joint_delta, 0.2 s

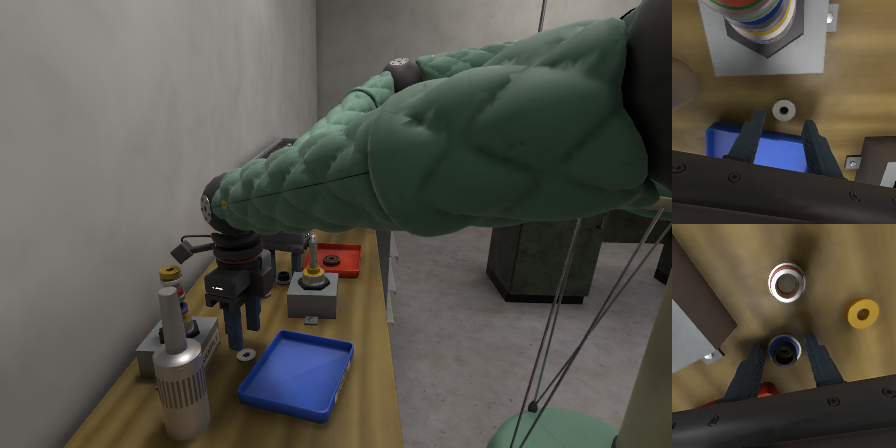R joints 83 -5 -112 70 -89 67 -16, 762 279 13, 0 0 -100, 100 3 0, 45. L joints 72 70 -93 101 79 -72 35, 706 521 48, 0 1 -100, 3 -100 -1, 42. Torso joints 747. Camera 402 959 414, 31 -89 -34, -94 -34 1

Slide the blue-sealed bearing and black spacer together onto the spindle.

R500500500500500500500460
